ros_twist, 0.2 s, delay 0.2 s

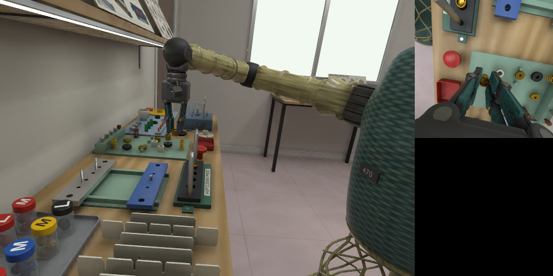R 657 -302 97, -1 -1 -100, 98 -19 -1, 18. Base. Camera 617 493 315, -8 -95 -30, -100 6 7

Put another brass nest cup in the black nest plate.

twist: {linear: {x: -0.032, y: 0.273, z: -0.018}, angular: {x: -0.07, y: 0.07, z: 0.16}}
gripper: {position: 0.013}
cmd_vel: {linear: {x: 0.000, y: 0.000}, angular: {z: 0.00}}
